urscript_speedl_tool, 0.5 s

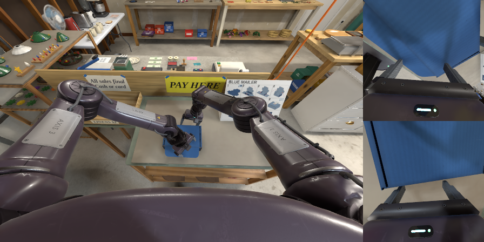R 51 702 455, -26 96 -9, -97 -26 4, 100. L 36 682 281, 31 94 14, 65 -31 70, 110. Base. Head 0 55. Camera 775, 0 82 57, 100 0 0

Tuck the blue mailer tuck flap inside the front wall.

speedl(in_tool([-0.001, 0.003, 0.002, 0.00, 0.00, 0.00]), a=5) # right
rq_move(24) # right
speedl(in_tool([0.015, 0.000, 0.007, -0.15, -0.16, 0.00]), a=5) # left
rq_move(0) # left
set_base([0.000, 0.000, 0.000])
set_head([0.00, 0.00])
